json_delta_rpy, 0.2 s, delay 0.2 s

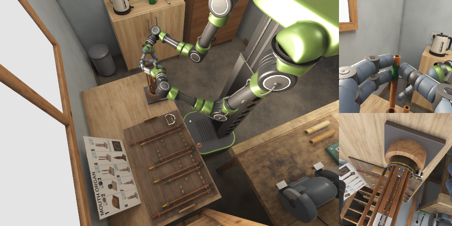R 464 -378 937, 18 66 -73, -90 -18 -39, 126, tips 0 -75 146, 12 74 147, -12 74 147. L 502 -250 1121, 51 -86 -2, -86 -52 1, 4, tips 0 11 145, 12 -10 146, -12 -10 147. Base. Camera 559 502 1911, -12 -43 -90, -96 28 0

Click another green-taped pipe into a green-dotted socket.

{"left": {"position": {"x": -2.7, "y": 0.5, "z": -2.7}, "grip": 0.00}}
